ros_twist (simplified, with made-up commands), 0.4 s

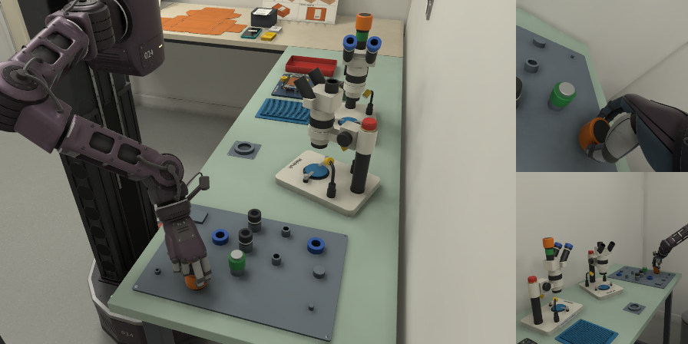R 411 -449 37, 0 0 -100, 71 -71 0, 37, tips 13 13 104, 20 63 105, 5 64 105, -8 34 53, -17 33 47. Base. Camera 673 -917 651, -23 78 -59, 96 29 0

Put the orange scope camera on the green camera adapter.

twist: {linear: {x: 0.000, y: 0.000, z: 0.015}, angular: {x: 0.00, y: 0.00, z: 0.00}}
gripper: {position: 0.022}
thumb: {thumb_x: 0.000, thumb_y: 0.000, thumb_z: 0.000}
index: {index_x: 0.000, index_y: -0.003, index_z: 0.000}
middle: {middle_x: 0.000, middle_y: -0.003, middle_z: 0.000}
ring: {ring_x: 0.000, ring_y: 0.000, ring_z: -0.008}
little: {little_x: -0.001, little_y: 0.000, little_z: -0.006}
cmd_vel: {linear: {x: 0.000, y: 0.000}, angular: {z: 0.000}}
